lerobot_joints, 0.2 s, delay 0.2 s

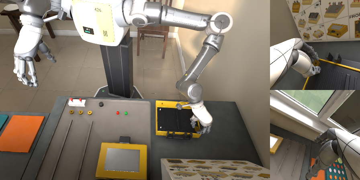R joints 106 40 -66 98 -104 94 -100, 561 38 443, 0 0 -100, 100 0 0, 104, tips 9 -10 133, 25 112 135, 7 113 135, -11 113 131. L joints -24 89 -17 117 26 -61 110, 400 655 67, 0 0 -100, -49 -87 0, 18, tips 16 -33 134, 25 -66 135, 7 -67 135, -11 -44 66. Torso joints 722. Base. Camera 856 468 836, -61 -20 -77, -30 95 0
{"right_j1.pos": 106.4, "right_j2.pos": 39.7, "right_j3.pos": -66.4, "right_j4.pos": 97.7, "right_j5.pos": -103.8, "right_j6.pos": 93.8, "right_j7.pos": -100.3, "right_grip.pos": 100, "right_thumb_x.pos": 8.8, "right_thumb_y.pos": -10.0, "right_thumb_z.pos": 133.1, "right_index_x.pos": 24.9, "right_index_y.pos": 112.2, "right_index_z.pos": 134.9, "right_middle_x.pos": 6.5, "right_middle_y.pos": 112.7, "right_middle_z.pos": 135.3, "right_ring_x.pos": -11.4, "right_ring_y.pos": 113.1, "right_ring_z.pos": 131.4, "left_j1.pos": -24.4, "left_j2.pos": 89.0, "left_j3.pos": -16.5, "left_j4.pos": 116.7, "left_j5.pos": 26.0, "left_j6.pos": -60.6, "left_j7.pos": 110.5, "left_grip.pos": 17, "left_thumb_x.pos": 15.6, "left_thumb_y.pos": -32.6, "left_thumb_z.pos": 134.3, "left_index_x.pos": 25.3, "left_index_y.pos": -66.0, "left_index_z.pos": 135.5, "left_middle_x.pos": 6.9, "left_middle_y.pos": -67.1, "left_middle_z.pos": 135.2, "left_ring_x.pos": -10.7, "left_ring_y.pos": -43.8, "left_ring_z.pos": 65.9, "t1.pos": 721.7, "forward.pos": 0.0, "left.pos": 0.0, "turn_left.pos": 0.0}

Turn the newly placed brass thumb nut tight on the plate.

{"right_j1.pos": 106.4, "right_j2.pos": 39.6, "right_j3.pos": -66.5, "right_j4.pos": 97.5, "right_j5.pos": -103.9, "right_j6.pos": 93.7, "right_j7.pos": -100.5, "right_grip.pos": 100, "right_thumb_x.pos": 8.8, "right_thumb_y.pos": -9.9, "right_thumb_z.pos": 133.1, "right_index_x.pos": 24.9, "right_index_y.pos": 112.2, "right_index_z.pos": 134.9, "right_middle_x.pos": 6.5, "right_middle_y.pos": 112.7, "right_middle_z.pos": 135.4, "right_ring_x.pos": -11.4, "right_ring_y.pos": 113.0, "right_ring_z.pos": 131.4, "left_j1.pos": -39.9, "left_j2.pos": 96.7, "left_j3.pos": -12.4, "left_j4.pos": 102.9, "left_j5.pos": 14.1, "left_j6.pos": -6.0, "left_j7.pos": 81.7, "left_grip.pos": 3, "left_thumb_x.pos": 16.6, "left_thumb_y.pos": -39.6, "left_thumb_z.pos": 132.4, "left_index_x.pos": 25.3, "left_index_y.pos": -64.8, "left_index_z.pos": 134.9, "left_middle_x.pos": 6.8, "left_middle_y.pos": -64.5, "left_middle_z.pos": 134.1, "left_ring_x.pos": -10.7, "left_ring_y.pos": -44.8, "left_ring_z.pos": 63.5, "t1.pos": 721.6, "forward.pos": 0.0, "left.pos": 0.1, "turn_left.pos": 0.0}
